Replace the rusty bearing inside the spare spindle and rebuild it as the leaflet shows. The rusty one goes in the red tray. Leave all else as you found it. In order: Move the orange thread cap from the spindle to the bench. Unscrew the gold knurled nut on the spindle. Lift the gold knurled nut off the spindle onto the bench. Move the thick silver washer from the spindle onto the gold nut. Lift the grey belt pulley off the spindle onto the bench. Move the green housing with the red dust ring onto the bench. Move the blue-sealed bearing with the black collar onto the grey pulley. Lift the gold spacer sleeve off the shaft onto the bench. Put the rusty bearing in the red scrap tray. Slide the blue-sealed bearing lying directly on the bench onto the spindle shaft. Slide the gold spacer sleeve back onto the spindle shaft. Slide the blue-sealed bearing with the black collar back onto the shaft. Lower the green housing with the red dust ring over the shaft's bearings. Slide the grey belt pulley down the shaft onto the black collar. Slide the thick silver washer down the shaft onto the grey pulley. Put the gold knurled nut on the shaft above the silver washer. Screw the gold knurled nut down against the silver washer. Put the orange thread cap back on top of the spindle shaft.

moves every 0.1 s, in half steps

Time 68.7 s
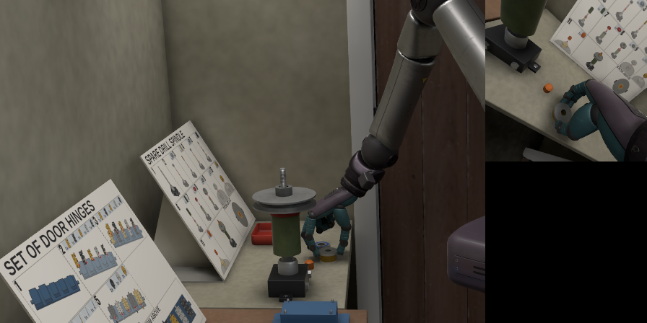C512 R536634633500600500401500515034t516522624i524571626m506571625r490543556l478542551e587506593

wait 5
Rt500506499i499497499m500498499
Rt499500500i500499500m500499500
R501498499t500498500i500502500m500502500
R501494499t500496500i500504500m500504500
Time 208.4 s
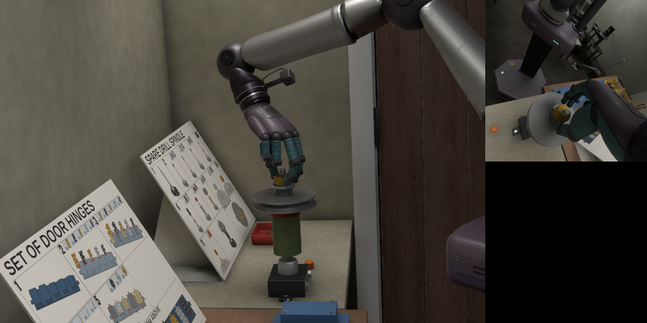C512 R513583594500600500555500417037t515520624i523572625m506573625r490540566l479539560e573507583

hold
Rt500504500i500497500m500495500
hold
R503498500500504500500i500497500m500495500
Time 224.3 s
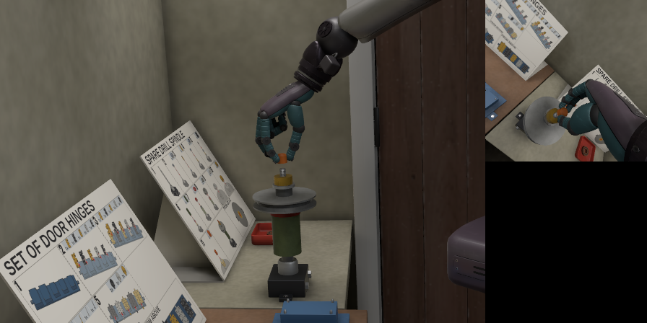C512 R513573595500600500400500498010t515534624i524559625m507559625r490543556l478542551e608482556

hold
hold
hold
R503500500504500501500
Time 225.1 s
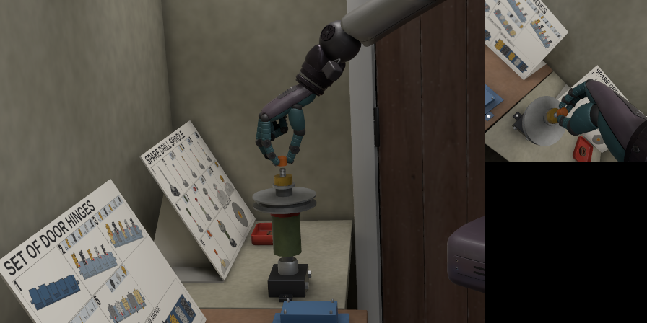C512 R513574595498600505400498498010t515534624i524559625m507559626r490543556l478542551e609482555

R503520500
R503518500
R503510500501500501500
hold
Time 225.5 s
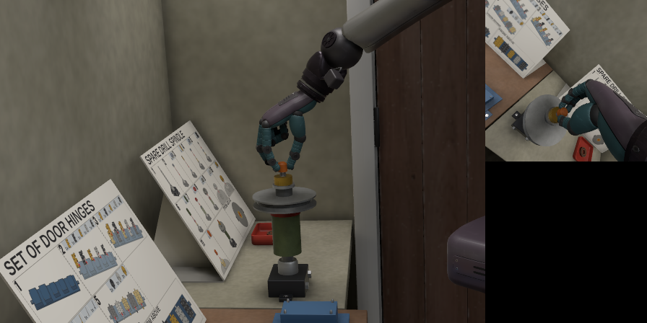C512 R513577595497600506400497498010t515534624i524559625m507559626r490543556l478542551e608482556

hold
R503498500
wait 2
R503506500t503522491i498488496m499487494
R503514500t504528488i497485495m498485493
R503520500t503529487i497485494m498484492
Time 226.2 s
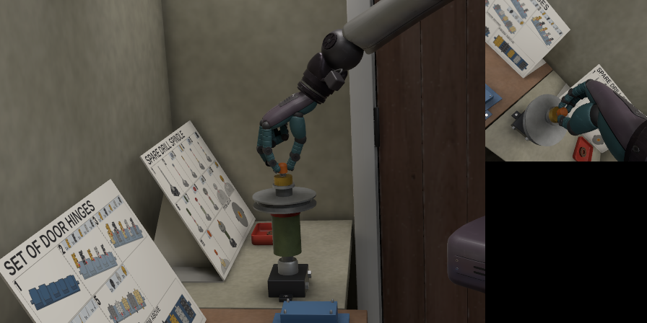C512 R513578595497600506400497498009t516534624i524559626m506558625r490543556l478542551e608482557

R503522500
R503520500t503527488m501488494
hold
hold
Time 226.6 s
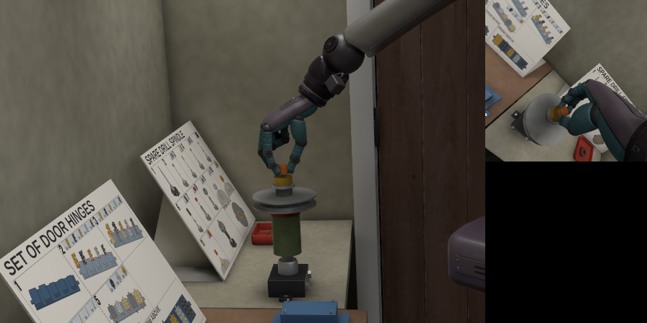C512 R514579595496600507400496498008t516535624i525559625m506557624r490543556l478542551e608483558

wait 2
R501506496t502526489m499489495
R501500496
R501494496
R503490497
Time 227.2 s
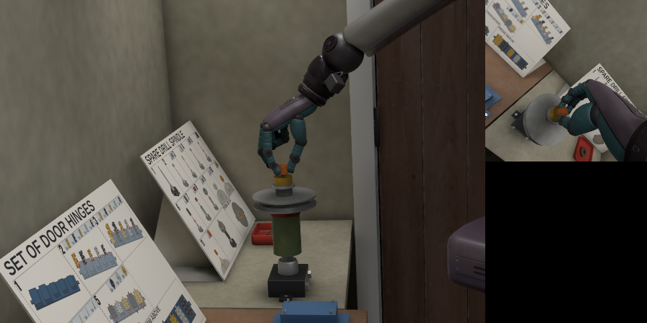C512 R514579595497600506400497498008t516535624i525559625m506557625r490543556l478542551e608483557

Rt501525490i497486495m500489495
hold
Rt501523491i496487496m499490495
Rt501521492i496488496m499490495
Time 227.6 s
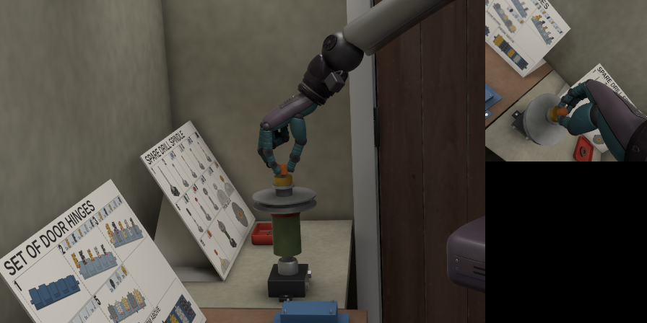C512 R514578595497600506400497498009t516535624i525559626m505558626r490543556l478542551e608483557

Rt501519493i497489496m500491495
R501494499t501517494m500492496
Rt500509497i499495498m500496498
R501494499500498500500t500501500i499500500m499500500
Rt500498500i499503500m500502500
Rt500497500i500504500m500504500
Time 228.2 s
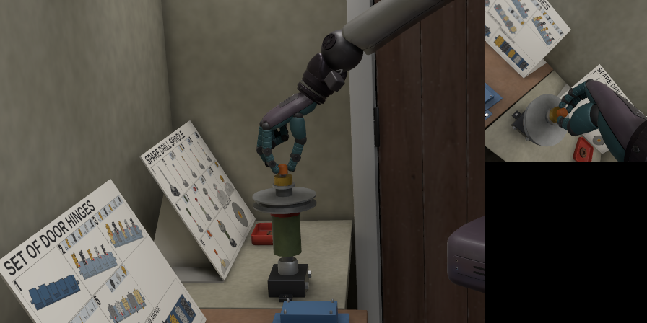C512 R513578595497600506400497497014t515531624i524561626m505560626r490543556l478542551e608482557

R503484500t500491499i500511499m500511499r500499502l500499501
R503466500t500482499i500517499m500518499r500496504l501497503
R508436497500502500500t500486500i499513500m501514500r500499505l501498505
R515404493t500493500r500499503
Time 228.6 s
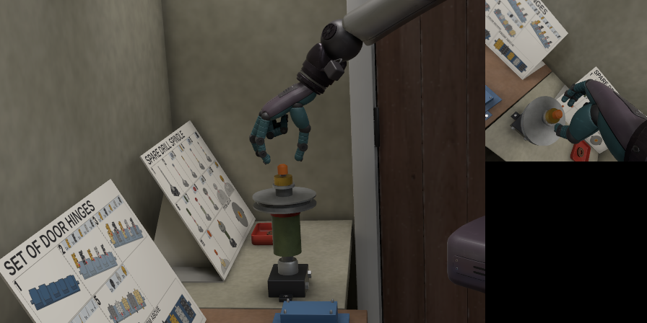C512 R514571595497600506400497497046t515516624i524577625m506577625r490541560l479539555e609482554

R536388482r500501504l500500502
R564396467r500500504l500500502
R580426457
R580462457r500500502l500500502
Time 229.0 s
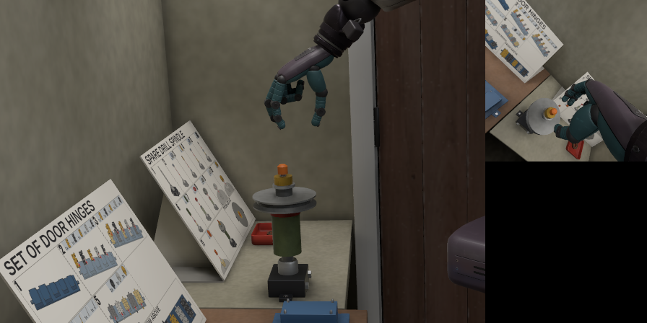C512 R523556589497600507400497498047t515516624i523578626m506578626r490541564l478539557e617480539

R560488469
R535500484r500499501l500500502
Rr500499501
Rl501500501
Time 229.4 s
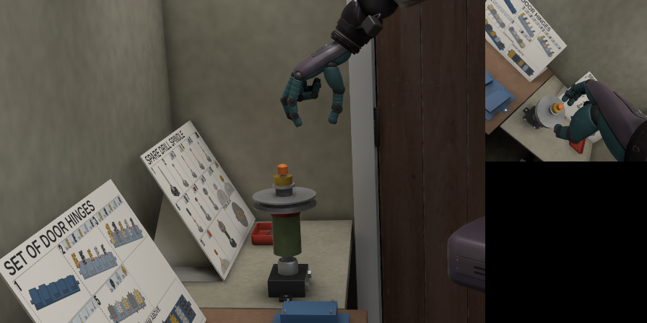C512 R529555586497600506400497498047t515516624i523578626m506578626r490540566l478539559e621481530

hold
R503498500
hold
hold
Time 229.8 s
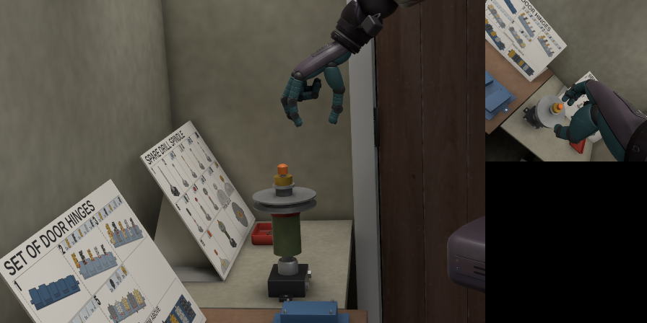C512 R529555586497600506400497498047t515516624i523578626m506578626r490540566l479539559e621481530

hold
hold
hold
hold
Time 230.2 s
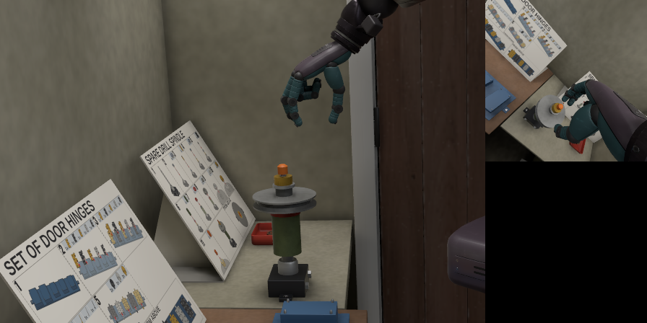C512 R529555586497600506400497498047t515516624i523578626m506578626r490540566l479539559e621481530

done
